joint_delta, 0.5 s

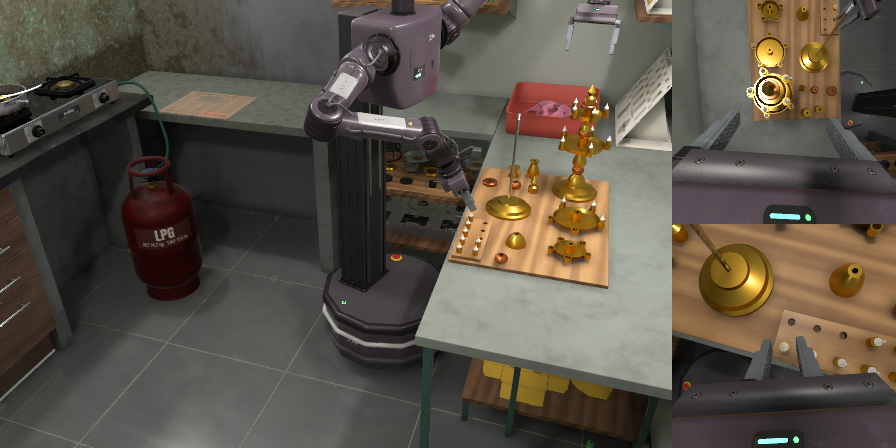R joints 37 75 -62 126 -44 -25 -96, 424 -203 861, 40 29 -87, 59 -80 0, 30. L joints 143 28 -136 71 -73 62 -130, 569 205 1236, 6 -35 -93, -99 -17 0, 110. Torso joints 736. Base. Camera 1108 -1688 1763, -54 67 -51, 79 61 -4

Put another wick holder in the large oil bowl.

R484522494512526499497500 B500500500
